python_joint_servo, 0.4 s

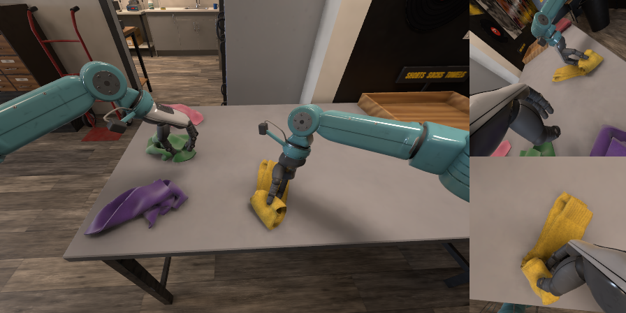R joints 97 31 -93 86 105 -85 84, 466 -96 862, -71 43 -56, 48 -29 -83, 8, tips 15 35 124, 21 58 125, 4 57 126. L joints 94 43 -72 92 94 -67 -17, 572 147 953, 0 0 -100, -46 89 0, 26, tips 15 -26 124, 21 -67 125, 4 -67 125. Torso joints 220. Base. Head 0 43. Camera 188 0 1279, 73 0 -68, 0 -100 0
right.servo_j([1.687, 0.542, -1.630, 1.497, 1.831, -1.492, 1.473])
right.gripper.move(0.008)
right.move_thumb(0.015, 0.035, 0.124)
right.move_index(0.021, 0.058, 0.125)
right.move_middle(0.004, 0.057, 0.126)
left.servo_j([1.634, 0.754, -1.262, 1.603, 1.649, -1.163, -0.291])
left.gripper.move(0.026)
left.move_thumb(0.015, -0.026, 0.124)
left.move_index(0.021, -0.067, 0.125)
left.move_middle(0.004, -0.067, 0.125)
torso.move(0.220)
base.move(0.000, 0.000, 0.000)
head.move(0.000, 0.749)

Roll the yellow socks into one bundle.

right.servo_j([1.633, 0.447, -1.603, 1.251, 1.934, -1.614, 1.215])
right.gripper.move(0.006)
right.move_thumb(0.015, 0.036, 0.125)
right.move_middle(0.004, 0.057, 0.125)
left.move_thumb(0.015, -0.027, 0.124)
left.move_index(0.021, -0.068, 0.125)
left.move_middle(0.004, -0.068, 0.125)
